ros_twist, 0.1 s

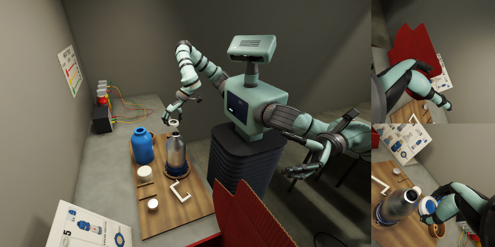R 461 10 280, 0 -1 -100, 99 11 -1, 46, tips 13 10 104, 18 68 105, 3 69 105. L 296 455 426, 85 -52 8, -50 -76 42, 81, tips 13 10 103, 18 -89 104, 3 -89 105. Base. Camera 639 661 707, -29 -79 -54, -94 34 1

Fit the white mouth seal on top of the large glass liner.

right_twist: {linear: {x: 0.019, y: 0.135, z: 0.025}, angular: {x: 0.02, y: 0.02, z: 0.13}}
right_gripper: {position: 0.032}
right_thumb: {thumb_x: 0.000, thumb_y: 0.000, thumb_z: 0.000}
right_index: {index_x: 0.000, index_y: 0.000, index_z: 0.000}
right_middle: {middle_x: 0.000, middle_y: 0.000, middle_z: 0.000}
left_twist: {linear: {x: 0.000, y: 0.000, z: 0.000}, angular: {x: 0.00, y: 0.00, z: 0.00}}
left_gripper: {position: 0.081}
left_thumb: {thumb_x: 0.000, thumb_y: 0.000, thumb_z: 0.000}
left_index: {index_x: 0.000, index_y: 0.000, index_z: 0.000}
left_middle: {middle_x: 0.000, middle_y: 0.000, middle_z: 0.000}
cmd_vel: {linear: {x: 0.000, y: 0.000}, angular: {z: 0.00}}
